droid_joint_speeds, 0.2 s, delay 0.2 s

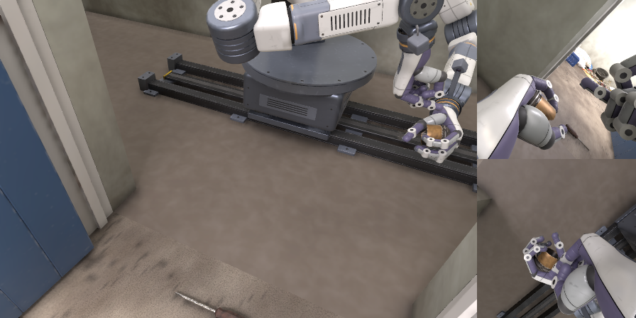R joints 67 27 -71 105 -109 82 18, 535 19 372, 45 71 -54, -37 -40 -84, 0, tips 21 44 80, 17 47 124, 6 44 74, -10 40 67, -22 38 60. L joints 27 35 -58 95 -129 0 -106, 548 -10 290, 7 -98 -17, -100 -7 0, 13, tips 11 -26 124, 22 -52 99, 3 -58 116, -12 -51 94, -20 -38 97. Torso joints 114. Base. Camera 977 -542 746, -71 22 -67, 29 96 1

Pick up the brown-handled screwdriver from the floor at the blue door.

[-0.02, 0.00, 0.00, 0.00, -0.02, -0.01, -0.01, 1.00, 0.000, 0.000, 0.000, 0.000, 0.000, 0.000, 0.000, 0.000, 0.000, 0.000, 0.000, 0.000, 0.000, 0.000, 0.000, 0.01, 0.00, -0.04, -0.04, 0.13, -0.05, -0.13, 1.00, 0.000, 0.000, 0.000, 0.000, 0.000, 0.000, 0.000, 0.000, 0.000, 0.000, 0.000, 0.000, 0.000, 0.000, 0.000, -0.084, 0.000, 0.000, 0.00]
